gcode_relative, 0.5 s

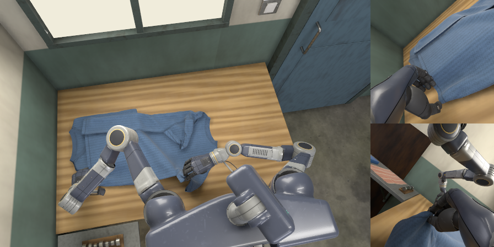R 235 100 127, -17 62 -77, -20 74 64, 0, tips 13 44 124, 22 54 127, 3 46 124, -12 47 122, -28 48 109. L 300 532 79, 1 0 -100, -100 0 -1, 37, tips 15 -21 124, 21 -73 125, 4 -74 125, -12 -74 121, -28 -76 109. Base. Camera 0 174 1314, 38 -8 -92, -17 -98 2

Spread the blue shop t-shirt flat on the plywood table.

T2 G91 G1 X1.6 Y0.9 Z-34.1 A0.0 B0.0 C0.0 S33.8
T2 M100 (thumb) -0.4 2.2 -0.3
T2 M100 (index) 0.0 1.9 -0.5
T2 M100 (middle) 0.0 3.0 0.5
